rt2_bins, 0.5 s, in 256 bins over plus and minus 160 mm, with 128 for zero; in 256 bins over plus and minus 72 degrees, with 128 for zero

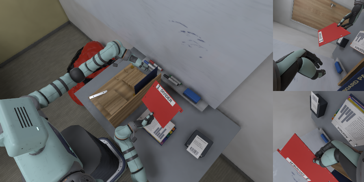R 523 -187 1023, 79 -4 61, 58 -26 -77, 0, tips 12 35 104, 17 43 105, 2 43 104. L 668 19 1088, 42 -31 -85, -9 92 -38, 14, tips 13 -26 104, 18 -53 105, 3 -53 105. Base. Camera 308 -381 1872, 26 37 -89, 73 -68 -8

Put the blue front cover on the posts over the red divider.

0 103 126 48 135 182 137 255 128 128 128 128 128 128 128 128 128 139 141 80 130 128 119 210 128 128 128 128 128 128 128 128 128 128 128 128
